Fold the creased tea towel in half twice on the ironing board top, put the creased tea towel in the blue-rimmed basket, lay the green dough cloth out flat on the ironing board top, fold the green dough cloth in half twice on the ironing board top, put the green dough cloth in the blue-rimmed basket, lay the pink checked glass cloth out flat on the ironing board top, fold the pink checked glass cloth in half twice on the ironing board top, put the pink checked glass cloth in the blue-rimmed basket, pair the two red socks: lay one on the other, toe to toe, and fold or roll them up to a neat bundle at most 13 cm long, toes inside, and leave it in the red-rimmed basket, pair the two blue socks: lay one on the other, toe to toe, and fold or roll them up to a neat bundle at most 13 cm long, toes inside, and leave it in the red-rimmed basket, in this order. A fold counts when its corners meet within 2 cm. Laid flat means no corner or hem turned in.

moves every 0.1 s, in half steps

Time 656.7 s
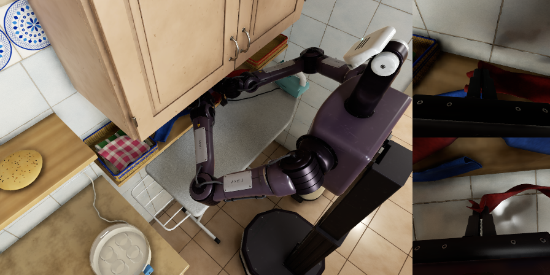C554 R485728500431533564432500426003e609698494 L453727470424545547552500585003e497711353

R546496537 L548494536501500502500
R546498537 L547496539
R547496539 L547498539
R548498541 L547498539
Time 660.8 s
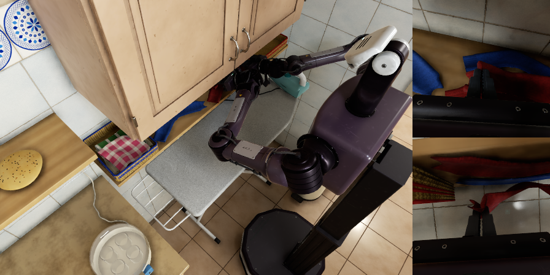C554 R535734533431536563432500426003e660689500 L504734502425547546553500585003e512707392

R510524488495500494500 L509522487496500493500
R508520489493500490500 L505520488495500491500
R506518490490500489500 L506518490494500488500
R504516491490500489500 L507516492491500487500
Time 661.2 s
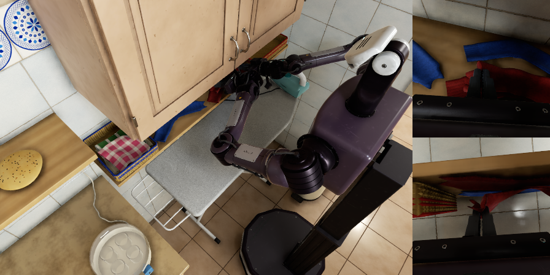C554 R537739532434544561432500426003e661689499 L506739501429555544553500585003e514711390

R504514494489500488500 L505516493491500487500
R504514494489500488500 L504516494493500486500
R504514494489500488500 L504514494493500486500
R502512495489500488500 L502514495491500487500
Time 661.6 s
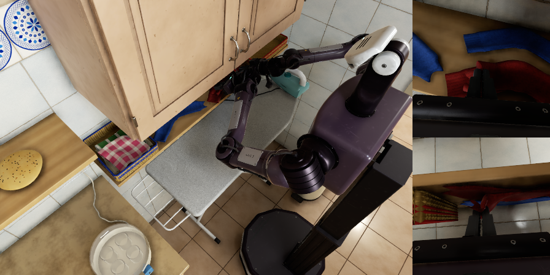C554 R538743531439555557432500426003e659689500 L506743500436565540553500585003e519716390

R502514495488500486500 L502514495491500487500
R503514496488500486500 L501514493491500487500
R502510495490500489500 L502510495495500489500
R503504496495500494500 L502506495495500491500
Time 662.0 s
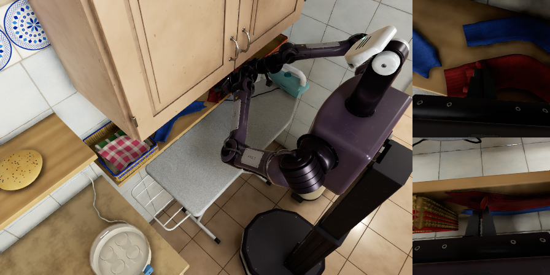C554 R538746531444565552432500426003e655689501 L506746500442573536553500585003e523720391

R502502495496500497500 L502502495
hold
hold
hold
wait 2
